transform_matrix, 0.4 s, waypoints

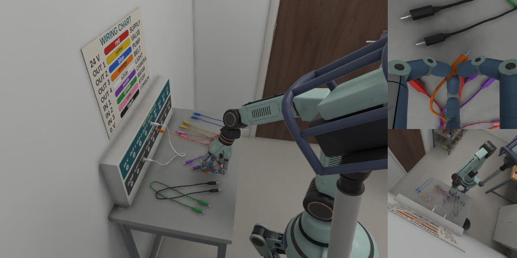R 391 31 42, 26 29 -92, 95 -24 20, 9, tips 0 -11 132, 13 7 130, -9 7 132. Base. Camera 131 664 829, 35 -68 -64, -89 -45 -2
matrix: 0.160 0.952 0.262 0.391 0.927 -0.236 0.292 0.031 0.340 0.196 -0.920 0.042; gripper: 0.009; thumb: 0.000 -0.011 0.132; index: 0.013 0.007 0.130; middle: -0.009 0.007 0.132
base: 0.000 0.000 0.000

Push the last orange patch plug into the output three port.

matrix: 0.160 0.952 0.260 0.391 0.926 -0.236 0.293 0.031 0.341 0.194 -0.920 0.047; gripper: 0.000; thumb: 0.000 -0.008 0.130; index: 0.013 0.008 0.131; middle: -0.005 0.001 0.127
